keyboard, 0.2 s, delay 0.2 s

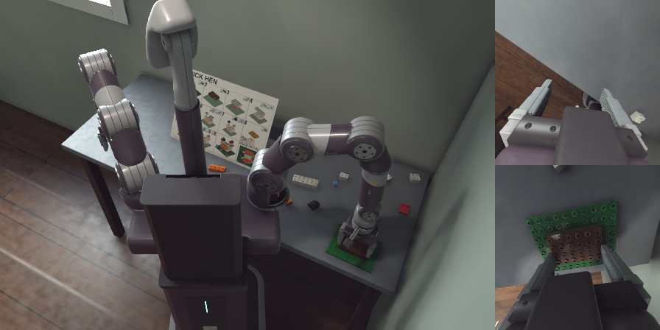R 357 1215 709, 0 100 0, 87 0 -49, 88. L -484 1152 1102, 0 100 0, 100 0 1, 94. Base. Camera 1252, 0 75 66, 100 0 0

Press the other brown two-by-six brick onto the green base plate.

R> z6
